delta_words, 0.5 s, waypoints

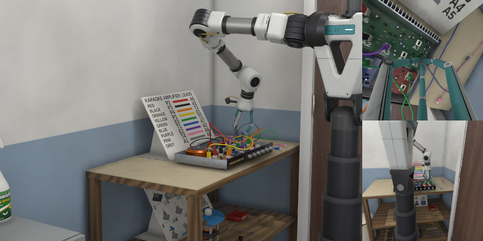R 265 439 2455, -14 94 31, 56 -18 81, 3, tips 0 -15 198, 3 2 199, -4 2 199. Base. Camera 1345, 0 15 99, 100 0 0

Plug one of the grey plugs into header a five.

R right 4 near 1 tipaway 6 ccw 1 tipleft 1 open 35t500525490i468481481m531482481 B500500500
